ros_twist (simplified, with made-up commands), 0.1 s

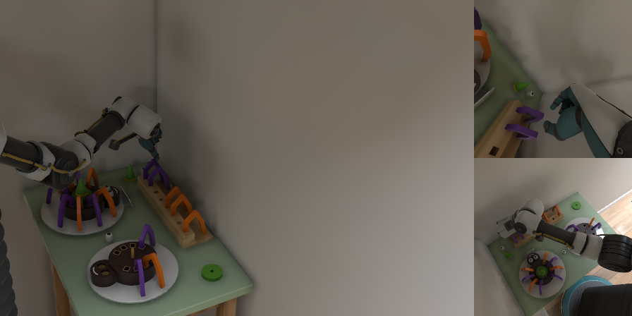R 683 -176 130, 37 -21 -91, 58 81 5, 14, tips 15 26 124, 15 68 125, 6 43 74, -10 40 66, -21 39 59. Base. Camera -668 -1060 1156, 77 35 -54, 45 -89 7

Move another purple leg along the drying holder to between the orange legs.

twist: {linear: {x: -0.002, y: -0.005, z: -0.045}, angular: {x: 0.00, y: 0.00, z: 0.00}}
gripper: {position: 0.009}
thumb: {thumb_x: -0.001, thumb_y: 0.020, thumb_z: 0.000}
index: {index_x: 0.001, index_y: -0.023, index_z: 0.000}
middle: {middle_x: 0.000, middle_y: 0.000, middle_z: 0.000}
ring: {ring_x: 0.000, ring_y: 0.000, ring_z: 0.000}
little: {little_x: 0.000, little_y: 0.000, little_z: 0.000}
cmd_vel: {linear: {x: 0.000, y: 0.000}, angular: {z: 0.00}}
